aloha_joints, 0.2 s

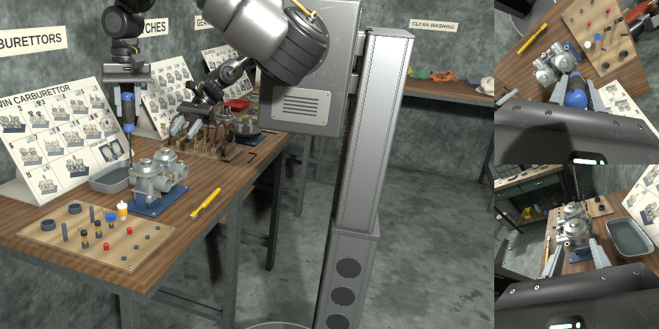R joints 62 59 -98 120 -12 8 -126, 417 -129 1008, 13 90 -42, 99 -15 0, 48. L joints 122 8 -123 109 -56 23 -49, 472 93 1129, -2 4 -100, 84 54 0, 33. Torso joints 851. Base. Camera -19 987 1428, 18 -90 -40, -97 -23 6
[2.134, 0.135, -2.141, 1.903, -0.977, 0.407, -0.852, 0.30, 1.075, 1.023, -1.710, 2.088, -0.208, 0.138, -2.202, 0.43, 0.851, 0.000, 0.000, 0.000]

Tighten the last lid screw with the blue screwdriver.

[2.155, 0.114, -2.184, 1.911, -0.930, 0.391, -1.359, 0.00, 1.076, 1.022, -1.709, 2.086, -0.209, 0.139, -2.201, 0.43, 0.851, 0.000, 0.000, 0.000]
